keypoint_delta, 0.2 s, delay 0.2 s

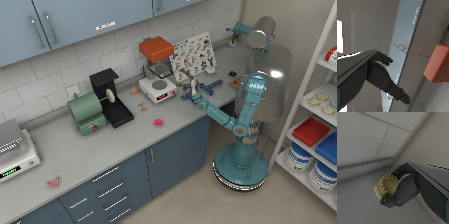R 560 1234 2183, -13 99 7, 49 0 87, 62, tips 15 9 124, 24 86 125, 7 86 125. L 40 995 1323, -90 -22 38, -24 97 -1, 96, tips 15 12 123, 21 -106 124, 4 -106 125. Base. Camera 2232, -2 70 72, 100 3 0

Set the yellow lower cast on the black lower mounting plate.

R487479474526501494475502482t502531495i499484499m500485498 L500500500500500500499500500 B500500500
